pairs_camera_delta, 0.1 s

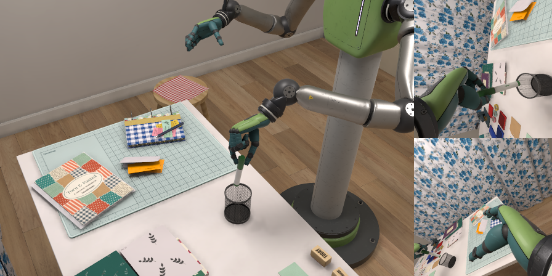R -8 -343 1669, 2 82 -57, -100 3 1, 96, tips 15 -12 123, 21 106 124, 4 106 125, -13 107 122, -28 104 102. L 95 61 1270, -9 100 5, 100 9 -2, 5, tips 17 -33 124, 16 -60 125, 7 -45 63, -10 -43 56, -22 -42 51. Camera 1092, -1 -78 -63

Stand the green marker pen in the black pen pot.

R: position x=+0 y=+0 z=+0 | L: position x=-7 y=+2 z=+4 rotation rx=-2.7 ry=+5.8 rz=+0.5 grip=-5 thumb thumb_x=+1 thumb_y=-12 thumb_z=-3 index index_x=+1 index_y=+11 index_z=-4 middle middle_x=+0 middle_y=+0 middle_z=+0 ring ring_x=+0 ring_y=+0 ring_z=+0 little little_x=+1 little_y=+1 little_z=+1
